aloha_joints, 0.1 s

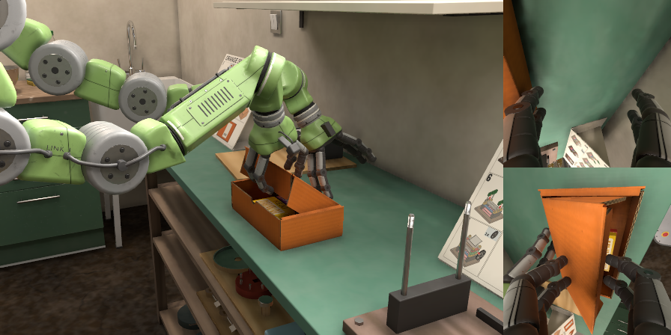R joints -13 -4 64 55 52 -117 -131, 584 -29 115, 28 29 -91, -95 -5 -31, 54, tips 18 -35 146, 18 34 147, -18 34 147, -18 -34 146. L joints -14 43 11 46 36 -83 -135, 756 -24 86, 44 -32 -84, 90 22 39, 126, tips 18 74 146, 18 -73 147, -18 -74 147, -18 74 146. Torso joints 742. Base. Camera 144 -901 470, 38 87 -32, 92 -40 -1
[-0.247, 0.758, 0.193, 0.806, 0.627, -1.446, -2.348, 1.00, 0.018, 0.074, 0.146, 0.018, -0.073, 0.147, -0.018, -0.074, 0.147, -0.018, 0.074, 0.146, -0.219, -0.078, 1.126, 0.968, 0.904, -2.036, -2.280, 0.43, 0.018, -0.035, 0.146, 0.018, 0.034, 0.147, -0.018, 0.034, 0.147, -0.018, -0.034, 0.146, 0.742, 0.000, 0.000, 0.000]

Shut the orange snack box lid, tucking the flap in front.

[-0.248, 0.760, 0.193, 0.805, 0.628, -1.449, -2.345, 1.00, 0.018, 0.075, 0.146, 0.018, -0.078, 0.145, -0.018, -0.074, 0.146, -0.018, 0.074, 0.146, -0.239, -0.099, 1.119, 0.988, 0.859, -2.025, -2.274, 0.31, 0.019, -0.034, 0.146, 0.018, 0.029, 0.147, -0.018, 0.034, 0.147, -0.018, -0.034, 0.146, 0.742, 0.000, 0.000, 0.000]
